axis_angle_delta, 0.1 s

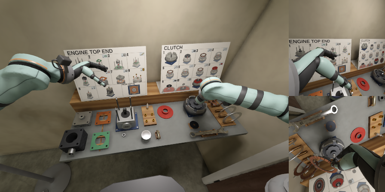R 474 -415 1004, 46 -79 -41, 17 53 -83, 0, tips 13 35 104, 14 45 105, 5 38 53. L 479 88 1195, 6 -78 -62, -100 -4 -4, 81, tips 13 10 103, 18 -89 104, 3 -89 105. Base. Camera 105 -13 1447, 69 -11 -71, -14 -99 1

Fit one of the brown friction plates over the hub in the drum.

right position: -0.1 0.6 -1.3; rotation: -0.58 -0.01 0.81 9.5; thumb: 0.2 1.1 -0.4; index: 0.2 -1.0 -0.4; middle: 0.0 -0.1 0.1
left position: 0.0 0.0 0.0
base: 0.0 0.0 0.0
